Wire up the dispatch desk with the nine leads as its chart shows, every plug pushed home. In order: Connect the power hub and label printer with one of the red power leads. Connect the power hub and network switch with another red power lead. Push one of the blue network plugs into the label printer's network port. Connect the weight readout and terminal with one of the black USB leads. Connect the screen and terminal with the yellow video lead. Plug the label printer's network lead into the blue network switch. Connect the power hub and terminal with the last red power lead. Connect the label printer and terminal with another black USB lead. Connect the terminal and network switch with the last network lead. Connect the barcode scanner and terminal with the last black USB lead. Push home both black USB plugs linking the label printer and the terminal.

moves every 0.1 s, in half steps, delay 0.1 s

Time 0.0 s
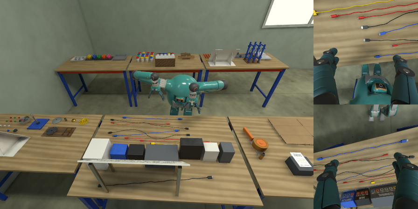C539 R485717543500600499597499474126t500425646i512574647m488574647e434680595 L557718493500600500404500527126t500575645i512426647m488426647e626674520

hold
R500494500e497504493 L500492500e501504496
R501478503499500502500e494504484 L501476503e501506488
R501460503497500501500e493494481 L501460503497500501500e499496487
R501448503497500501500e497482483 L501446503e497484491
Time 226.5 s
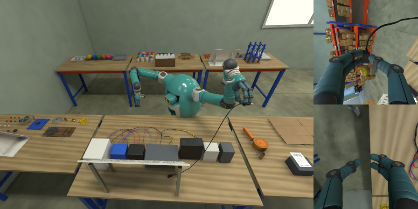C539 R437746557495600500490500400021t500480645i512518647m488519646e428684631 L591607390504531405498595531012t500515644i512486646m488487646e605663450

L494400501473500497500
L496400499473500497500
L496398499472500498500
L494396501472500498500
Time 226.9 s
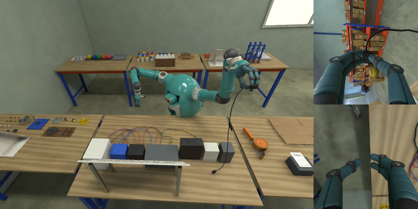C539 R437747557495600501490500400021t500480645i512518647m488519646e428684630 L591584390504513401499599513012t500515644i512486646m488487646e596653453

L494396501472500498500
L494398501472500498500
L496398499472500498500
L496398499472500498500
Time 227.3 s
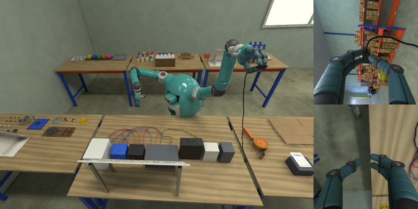C539 R437747557495600501490500400021t500480645i512518647m488519646e428684630 L590564390503496400499600496012t500515644i512486646m488487646e588640461

L497402501472500498500
L497424501479500498500t500477489
L497450501486500500500
L497462498488500499500
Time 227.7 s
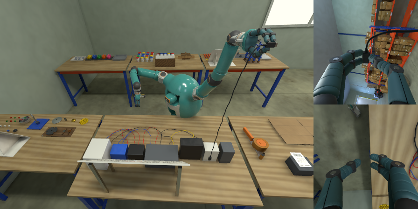C539 R437747557495600500490500400021t500480645i512518647m488519646e428684630 L589546391503480402500598480012t500515644i512486646m488487646e585629473

L498468496491500499500e500454572
L499478502493500500500e503460567
L501490506e502482533
Le500498507
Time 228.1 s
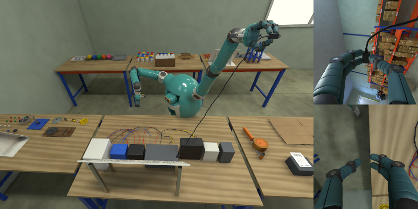C539 R437747557495600500490500400021t500480645i512518647m488519646e428684630 L589542391503476403501597476012t500515644i512486646m488487646e585621484

hold
hold
hold
hold
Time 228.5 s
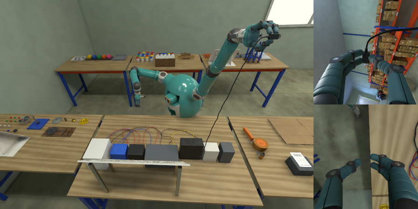C539 R437747557495600500490500400021t500480645i512518647m488519646e428684630 L589542391503476403500597476012t500515644i512486646m488487646e585621484

hold
hold
hold
hold
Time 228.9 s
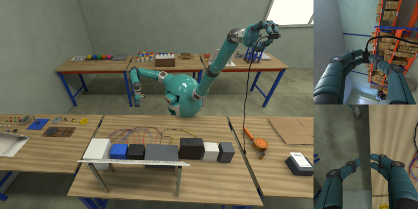C539 R437747556495600500490500400021t500480645i512518647m488519646e428684630 L589542391503476403500597476012t500515644i512486646m488487646e585621484

hold
hold
hold
hold
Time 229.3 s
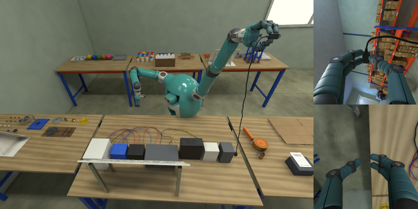C539 R437747557495600500490500400021t500480645i512518647m488519646e428684630 L589542391503476403500597476012t500515644i512486646m488487646e585621484

hold
hold
hold
hold
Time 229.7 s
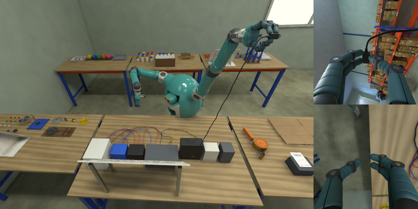C539 R437747557495600500490500400021t500480645i512518647m488519646e428684630 L589542391503476403500597476012t500515644i512486646m488487646e585621484

hold
hold
hold
hold
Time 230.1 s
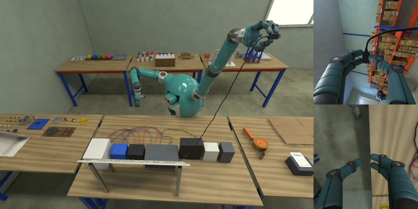C539 R437747557495600500490500400021t500480645i512518647m488519646e428684630 L589542391503476403500597476012t500515644i512486646m488487646e585621484

hold
hold
hold
hold
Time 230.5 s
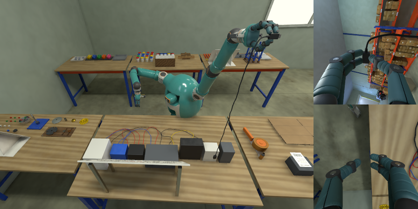C539 R437747557495600500490500400021t500480645i512518647m488519646e428684630 L589542391503476403500597476012t500515644i512486646m488487646e585621484

hold
hold
hold
hold
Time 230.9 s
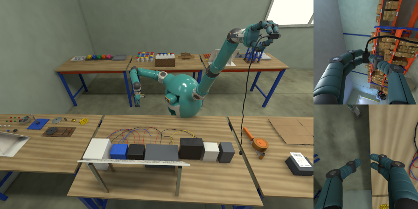C539 R437747557495600500490500400021t500480645i512518647m488519646e428684630 L589542391503476403500597476012t500515644i512486646m488487646e585621484

hold
hold
hold
hold
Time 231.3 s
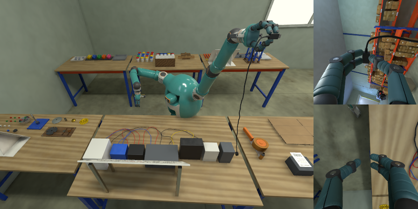C539 R437747557495600500490500400021t500480645i512518647m488519646e428684630 L589542391503476403500597476012t500515644i512486646m488487646e585621484

hold
hold
hold
hold
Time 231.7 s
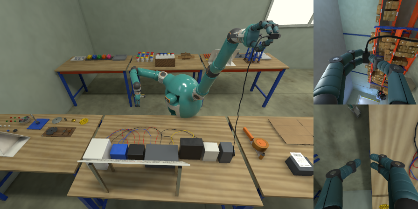C539 R437747557495600500490500400021t500480645i512518647m488519646e428684630 L589542391503476403500597476012t500515644i512486646m488487646e585621484

hold
hold
hold
hold
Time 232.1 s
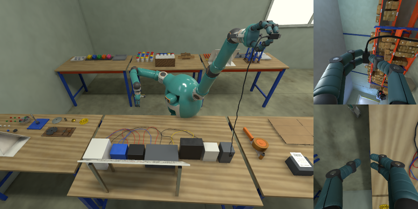C539 R437747557495600500490500400021t500480645i512518647m488519646e428684630 L589542391503476403500597476012t500515644i512486646m488487646e585621484

hold
hold
hold
hold
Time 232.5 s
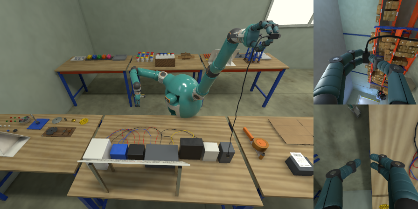C539 R437747557495600500490500400021t500480645i512518647m488519646e428684630 L589542391503476403500597476012t500515644i512486646m488487646e585621484

hold
L490498508498502499500e497524457
L480498516498506499500e494538436
L474504514501508498500e492530454
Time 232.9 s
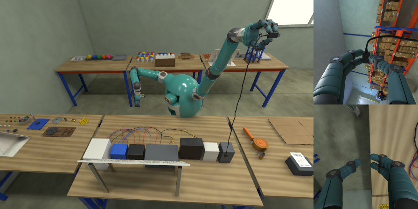C539 R437747557496600501490500400021t500480645i512518647m488519646e427685630 L587542392501476403501597476012t500515644i512486646m488487646e584626477

L481496521499508502500e497514476
L460496538500514500500
L431498557500522500500t500478490
L418496568500526500500
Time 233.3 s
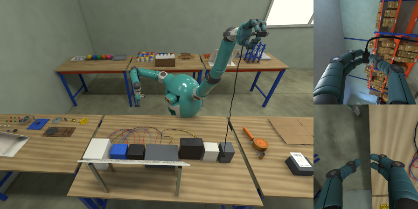C539 R437747557495600500490500400021t500480645i512518647m488519646e428684630 L576542403488475404497597476012t500515645i512486646m488487646e582629472

L417498567500526500500
L417496570500526500500
L417496570499526502500
L417496570499528502500t500479490i500517492m500518491
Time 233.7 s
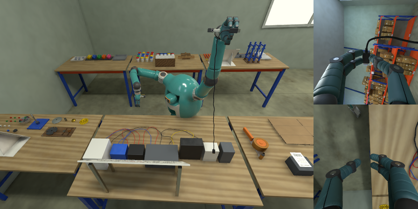C539 R437747557495600500490500400021t500480645i512518647m488519646e428684630 L557541418470475408491597476012t500516645i512486646m488487646e577631470

L418498568500528500500i500517493
L418496568500526500500e475494512
L418496568500526500500
L418496568500528500500t500478490
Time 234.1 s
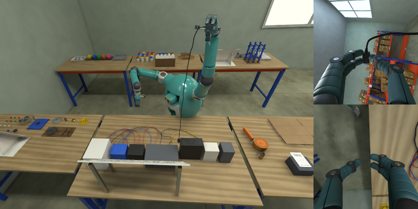C539 R437747557495600501490500400021t500480645i512518647m488519646e427684630 L541541431455475415487597478012t500516645i512486646m488487646e571630472

L418496568500528500500
L418496568498526499500
L418496568497526501500
L418496568499526502500
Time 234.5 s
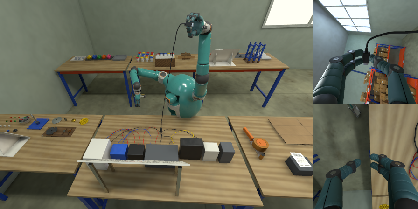C539 R437747557495600500490500400021t500480645i512518647m488519646e427684630 L523540447438474426483597480012t500516645i512486646m488487646e563629476

L418496568500528500500
L418496568500528500500
L420498567500526500500
L417498567500526500500
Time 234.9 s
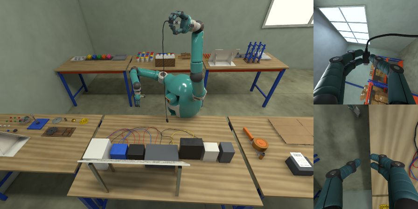C539 R437747557495600500490500400021t500480645i512518647m488519646e427684630 L503539464423474441479597485012t500516645i512486646m488487646e555628482

L417496567499526502500
L417496567499528502500e472498527
L417496567497528501500
L420496567497526501500
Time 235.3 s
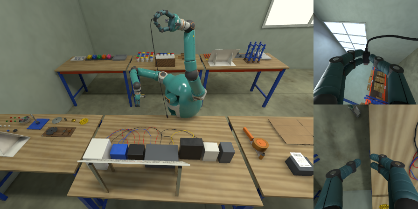C539 R437747557495600500490500400021t500480645i512518647m488519646e427684630 L487539478414473456476596488012t500516645i512486646m488487646e548627489

L420498567500526500500
L425498563500524500500
L435498555499522502500
L449498541499516502500
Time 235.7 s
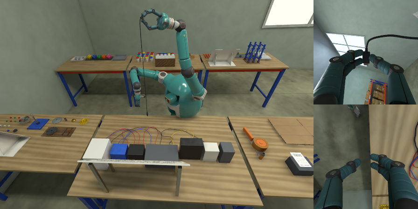C539 R437747557495600500490500400021t500480645i512518647m488519646e427684630 L470538492408473472474596492012t500516645i512486646m488487646e543626499

L465498527499512502500
L483498515
L495500504500502500500
hold
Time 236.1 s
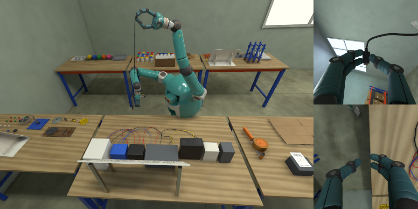C539 R437747557495600500490500400021t500480645i512518647m488519646e427684630 L466538496407472477473596493012t500516645i512486646m488487646e542625502

L500500500
hold
hold
B499498503
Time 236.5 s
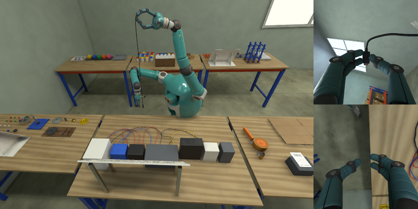C539 R437747556495600500490500400021t500480645i512518647m488519646e427684630 L466538496407473477473596493012t500516645i512486646m488487646e542625502

B496494511
B492489522
B488484532
B484479541
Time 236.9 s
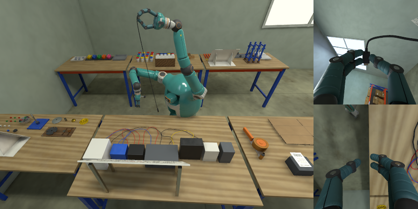C539 R438747555495600500498500400021t500480645i512518647m488519646e424684628 L471538496408473471474596491012t500516645i512486646m488487646e546625507

B481474549
B479470556
Lm500517493 B478467563
B476465568
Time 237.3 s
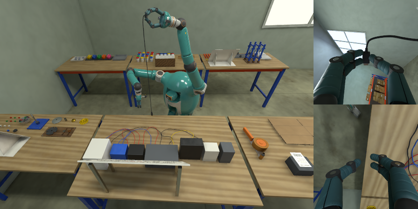C539 R440747551495600499516500401021t500480645i512518647m488519646e414684622 L483538500415472455476596487012t500516645i512486646m488487646e554625523

B475463571
B474462573
B474462573
Lt500480491i500516493 B474462573
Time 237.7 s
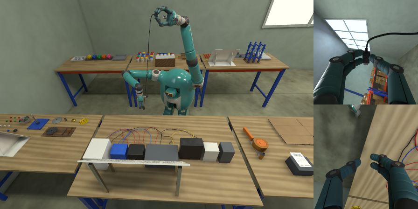C539 R444747548496600498537500407021t500480645i512518647m488519646e403684611 L498538507427472437479596482012t500516645i512486646m488487646e562625545

B475463570
B477465567
B478468562
B480472555
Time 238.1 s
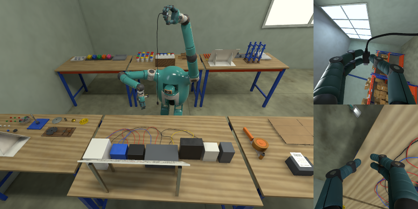C539 R448747545496600498555500416021t500480645i512518647m488519646e396684598 L508538516441473424484596478012t500516645i512486646m488487646e564625566

B483476547
B486480539
B489485529
B492490519
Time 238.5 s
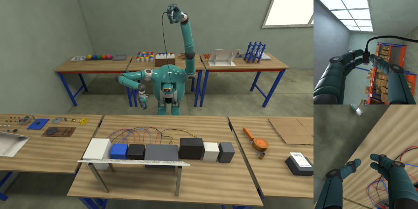C539 R450747544496600497563500423021t500480645i512518647m488519646e392684590 L513538522450473418486596476012t500516645i512486646m488487646e564625579

B496495509
hold
hold
hold
